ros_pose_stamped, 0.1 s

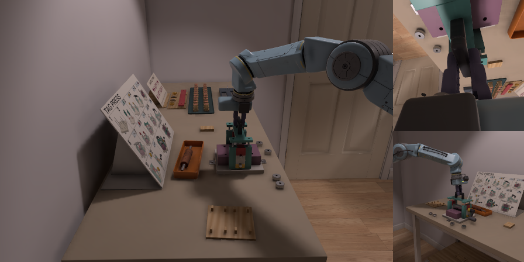R 791 -23 156, 16 -11 -98, 58 82 1, 12. Base. Camera 127 605 529, 76 -51 -41, -57 -82 -3
pose: {position: {x: 0.7907, y: -0.0229, z: 0.1556}, orientation: {x: 0.301, y: 0.948, z: -0.026, w: 0.095}}
gripper: {position: 0.0125}
base: {forward: 0.0000, left: 0.0000, turn_left: 0.000}

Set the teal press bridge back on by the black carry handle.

pose: {position: {x: 0.7907, y: -0.0229, z: 0.1506}, orientation: {x: 0.302, y: 0.948, z: -0.026, w: 0.096}}
gripper: {position: 0.0000}
